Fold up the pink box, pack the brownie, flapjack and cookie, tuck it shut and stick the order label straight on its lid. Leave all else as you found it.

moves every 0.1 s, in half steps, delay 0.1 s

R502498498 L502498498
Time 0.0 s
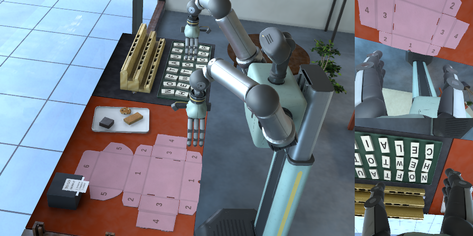C537 R539776760501600500505500400126t500425645i523574647m500574647r477574647e560683688 L537772588501600500496500600126t500576645i523426647m500426647r477426647e580688524

B500504498
B501514494
L502500496 B501528488
B502541483
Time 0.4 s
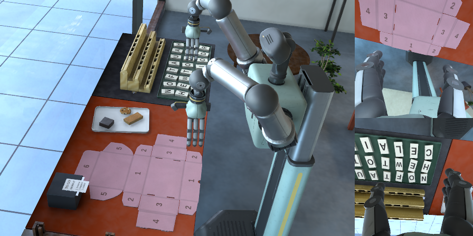C537 R541777757501600499503499400126t500425645i523574647m500574647r477574647e561683683 L536772585501600499498501600126t500576645i523426647m500426647r477426647e578688519

B503551479
B504558476
B504561475
B504562474
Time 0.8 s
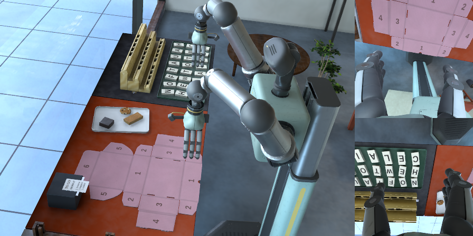C537 R550776737501600500496500400126t500425645i523574647m500574647r477574647e564683663 L533772565501600500504500600126t500576645i523426647m500426647r477426647e570688498

B504557476
B503550479
B502540483
B501530487
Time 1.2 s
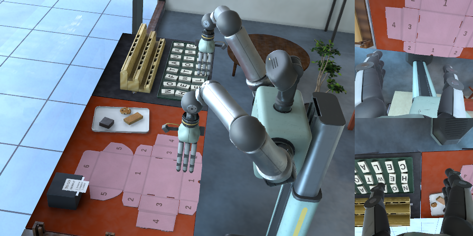C537 R556776719501600500490500401126t500425645i523574647m500574647r477574647e566683645 L528772549501600500511500599126t500576645i523426647m500426647r477426647e561688480

B501516493
hold
hold
hold
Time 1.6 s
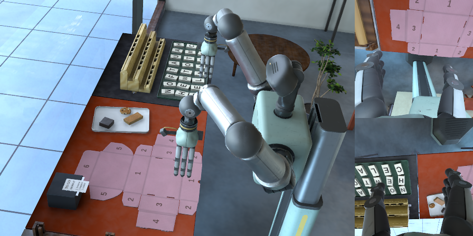C537 R558777717501600499489499401126t500425645i523574647m500574647r477574647e566683643 L527772548501600499512501599126t500576645i523426647m500426647r477426647e559688478

hold
hold
hold
hold
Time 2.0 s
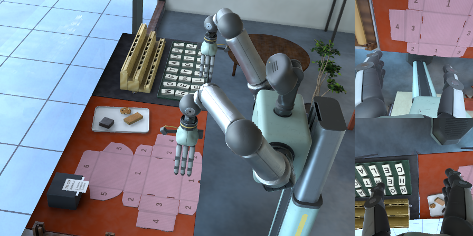C537 R558776717501600499489500401126t500425645i523574647m500574647r477574647e566683642 L527772547501600499512500599126t500576645i523426647m500426647r477426647e559688477

hold
hold
R502496500 L502496500
R502488498e500492500 L502490498e498490502
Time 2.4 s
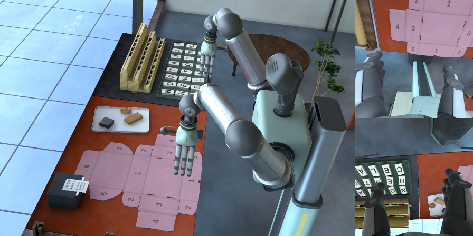C537 R558776717501600499489499401126t500425645i523574647m500574647r477574647e567683642 L527772547501600499512501599126t500576645i523426647m500426647r477426647e559688477

R502478496e498480500 L502480496e498480502
R502468498e498470502 L502468498e498470502
R502460498e498464502 L502460498e498462502
R502452498e500458500 L502452498e500458502
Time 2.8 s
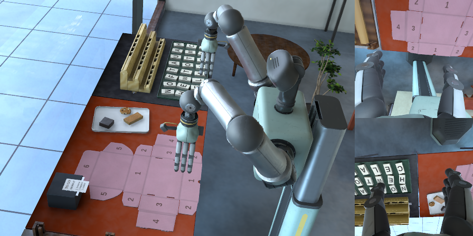C537 R558770717501600499489499401126t500425645i523574647m500574647r477574647e567677642 L527765547501600499512500599126t500576645i523426647m500426647r477426647e559681477

R502448498e504456498 L502448498e502456502
R502452498e502458500 L502452498e500458502
R504458498e498460502 L504458498e498460502
R502458500e498460502 L502460498e498458502
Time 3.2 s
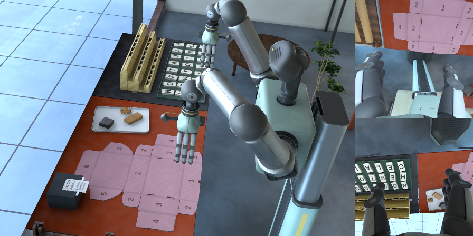C537 R558760717501600499489499401126t500425645i523574647m500574647r477574647e567668642 L527755547501600499512500599126t500576645i523426647m500426647r477426647e560672477

R502458500e498460502 L502458498e498458502
R502456498e500460500 L502458498e498458502
R502454498e500458500 L502456498e498458502
R502458498e498460500 L504458498e498458504
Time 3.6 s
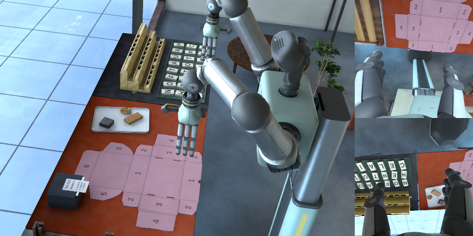C537 R558750717501600499489499401126t500425645i523574647m500574647r477574647e567658642 L527746547501600499512501599126t500576645i523426647m500426647r477426647e560663477

R502458498e498460502 L504458498e498460502
R502460498e498460502 L502460498e496460502
R502458498e498460502 L502458500e496458502
R502456498e498460500 L502458498e498458504
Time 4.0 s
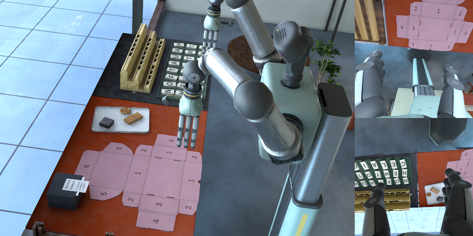C537 R558742717501600499489499401126t500425645i523574647m500574647r477574647e567649642 L527737547501600499512500599126t500576645i523426647m500426647r477426647e560654477

R504456498e500460500 L502458498e498458502
R504456498e500460500 L502456498e498460502
R502458498e498460502 L502458498e498460502
R502458498e498460502 L502458498e498460502
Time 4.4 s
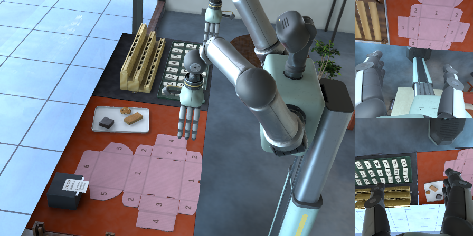C537 R558731717501600499489499401126t500425645i523574647m500574647r477574647e567640642 L527727547501600499512500599126t500576645i523426647m500426647r477426647e560645477

R502458498e498460502 L502458498e498458502
R502456498e500458500 L502458498e498458502
R502462498e498460502 L504462498e496460502
R502470498e494464503 L504470498e492464501
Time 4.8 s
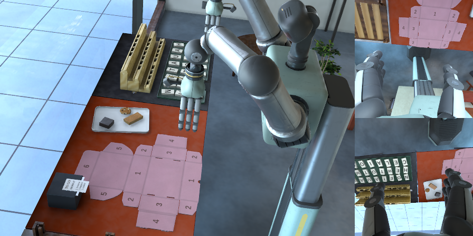C537 R558724717501600499489500401126t500425645i523574647m500574647r477574647e567631642 L527719547501600499512501599126t500576645i523426647m500426647r477426647e560636477

R502480498e494476503 L502480498e494476501
R502490498
hold
hold
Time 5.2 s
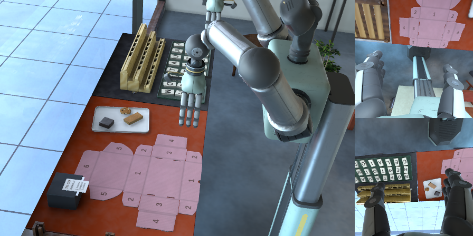C537 R558722717501600499489499401126t500425645i523574647m500574647r477574647e566628642 L527717547501600499512501599126t500576645i523426647m500426647r477426647e559633477

hold
hold
hold
Li500496498r500496498
Li500487494r500487494
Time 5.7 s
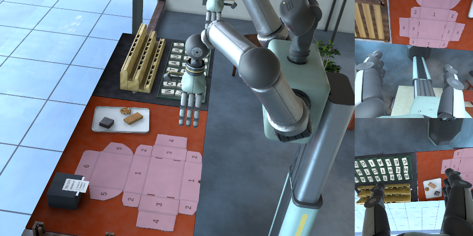C537 R558721717501600499489499401126t500425645i523574647m500574647r477574647e567628642 L527717547501600499512500599126t500576645i523424646m500426647r477424646e559633477

Li500481490r500481490
Li500477486r500477486
Li500485490r500485490
Li500490492r500490492
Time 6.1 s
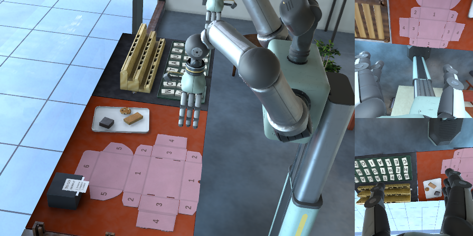C537 R558721717501600499489499401126t500425645i523574647m500574647r477574647e567628642 L527717547501600499512500599126t500576645i523400632m500426647r477400632e559633477

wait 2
Li500498498r500498498
Ri500504498r500504498
Ri500513494r500513494
Ri500518490r500518490 Li500497497r500497497
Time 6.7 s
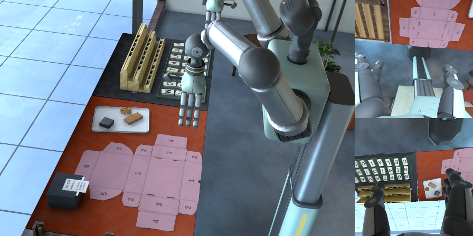C537 R558721717501600499489499401126t500425645i523578645m500574647r477578645e567628642 L527717547501600499512500599126t500576645i523399631m500426647r477399631e559633477

Ri500519489r500519489
Ri500516489r500516489
Ri500512491r500512491
hold
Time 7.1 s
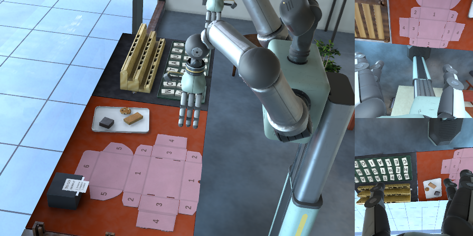C537 R558721717501600499489499401126t500424645i523599632m500574647r477599632e567628642 L527717547501600499512500599126t500576645i523399631m500426647r477399631e559633477

hold
R494484515514504469500t500502500m500499500 L494516497502484500500t500499500i500498498m500501500r500498498
R482470530525508441500t500505500m500495500 L486532496504468498500t500495500m500505500
R462468528533508429500t500508500m500492500 L478540495504464498500t500492500m500508500
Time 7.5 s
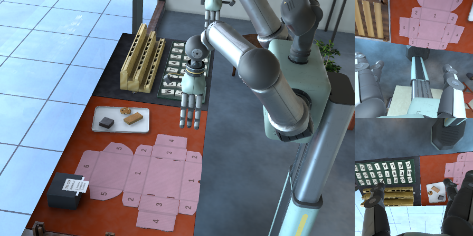C537 R557718721522597508487511401126t500427645i523603629m500572647r477603629e559634638 L527720547501600501501499600126t500574645i523400631m500428647r477400631e557635476

R451474520539506430500t500510500m500491500 L476540495504464498500t500490500m500510500
R448482512542502433500t500510500m500490500 L480538496504464498500t500490500m500510500
R449490506544500433500t500509500m500490500 L486538496502462498500t500491500m500510500
R447496504546496435500t500507499m500489499 L490536497502462498500t500493500m500510500e478520499
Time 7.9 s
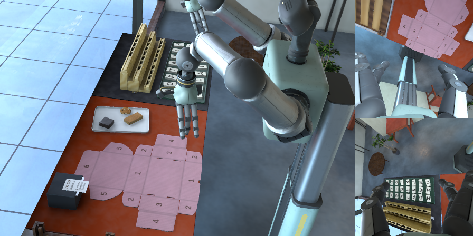C537 R546714725566567533499545411103t500438646i523603629m500559647r477603629e540658627 L521729547502600503473497596103t500562646i523400632m500441647r477400632e551640475

R445504501548492437500t500506499m500489499 L488536499504462498500t500494499m500511499e478520499
R444512499550488438500t500506500m500489500 L484536500504464498500t500494499m500511500
R444518497550486440500t500507500m500489497 L482538500502464498500t500493499m500511496
R448520498550484440500t500508500m500489492 L482538500502464496500t500492500m500511492
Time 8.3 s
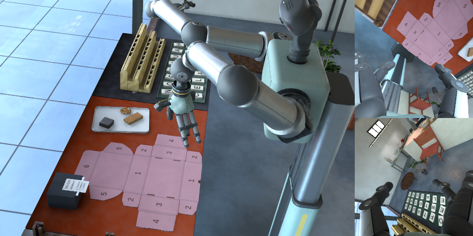C537 R534715725582516555532567433082t500445645i523603629m500545646r477603629e530694618 L517737546502600506447496585082t500555645i523400632m500455646r477400632e546645474

R454518500552484440500t500509500m500489488 L484538500502464496500t500492500m500511488
R462516501551486442500t500509497m500496493 L486536500502464498500t500491497m500505493
R466514500553486442500t500509494m500496493 L486536500500462498500t500491494m500504493
R468512496555488442500t500509491m500497495 L486536500500462496500t500491491m500503495
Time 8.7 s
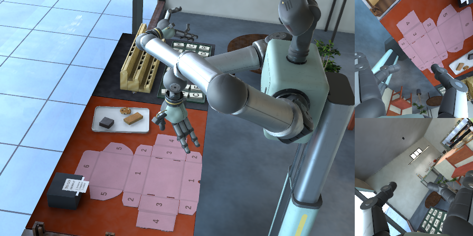C537 R523718724570460559567566465061t500455643i523603629m500535635r477603629e537732620 L513746546503600508426496567062t500545643i523400632m500465635r477400632e542651474

R469512490557488443500t500509489 L484538500500462496500t500492490
R468512480559486445500t500504493 L484538500502464498500t500495493e483522506
R467514472561486447500t500502495m500500499 L484538498502464498500t500497495
R467520460563482449500t500502497 L484538498500462496500t500498496
